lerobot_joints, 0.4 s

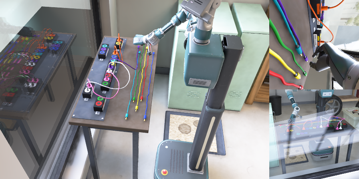R joints 55 90 -96 103 -6 -46 57, 437 -580 42, 10 -75 -65, 99 10 3, 8, tips 15 30 124, 16 63 126, 6 43 74, -10 40 66, -21 39 59. Torso joints 740. Base. Camera 196 1061 1120, 12 -72 -69, -99 -16 0
{"j1.pos": 54.6, "j2.pos": 89.8, "j3.pos": -95.7, "j4.pos": 103.3, "j5.pos": -5.5, "j6.pos": -46.4, "j7.pos": 57.0, "grip.pos": 9, "thumb_x.pos": 14.7, "thumb_y.pos": 30.1, "thumb_z.pos": 124.1, "index_x.pos": 15.6, "index_y.pos": 63.4, "index_z.pos": 125.5, "middle_x.pos": 6.1, "middle_y.pos": 43.5, "middle_z.pos": 74.3, "ring_x.pos": -9.9, "ring_y.pos": 40.4, "ring_z.pos": 65.8, "little_x.pos": -21.4, "little_y.pos": 39.3, "little_z.pos": 59.4, "t1.pos": 739.9, "forward.pos": 0.0, "left.pos": 0.0, "turn_left.pos": 0.0}

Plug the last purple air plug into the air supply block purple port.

{"j1.pos": 52.3, "j2.pos": 86.7, "j3.pos": -96.9, "j4.pos": 100.2, "j5.pos": -8.8, "j6.pos": -47.3, "j7.pos": 61.8, "grip.pos": 9, "thumb_x.pos": 14.6, "thumb_y.pos": 30.2, "thumb_z.pos": 124.1, "index_x.pos": 15.4, "index_y.pos": 63.5, "index_z.pos": 125.5, "middle_x.pos": 6.4, "middle_y.pos": 44.2, "middle_z.pos": 74.3, "ring_x.pos": -9.9, "ring_y.pos": 40.4, "ring_z.pos": 65.9, "little_x.pos": -20.8, "little_y.pos": 38.7, "little_z.pos": 59.5, "t1.pos": 739.9, "forward.pos": 0.0, "left.pos": -0.1, "turn_left.pos": 0.0}
